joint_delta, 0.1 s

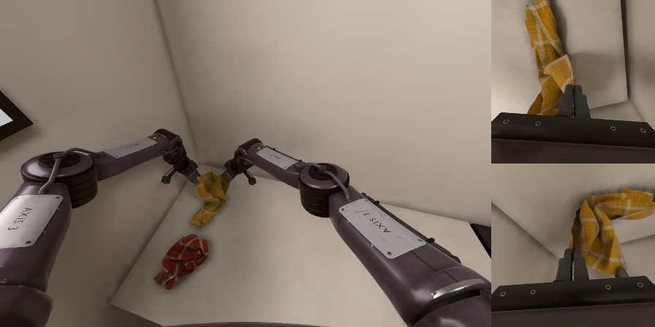R joints 73 -8 -104 27 -40 11 76, 674 89 976, 29 41 -86, -82 58 0, 2. L joints 81 27 -109 50 -55 11 78, 650 237 973, 16 -14 -98, 65 76 0, 2. Torso joints 910. Base. Head 0 46. Camera 140 2 1622, 69 0 -72, 0 -100 0

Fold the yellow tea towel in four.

R490478480460510523501501 L491494497487509502497501 T515 B500500500 E500501
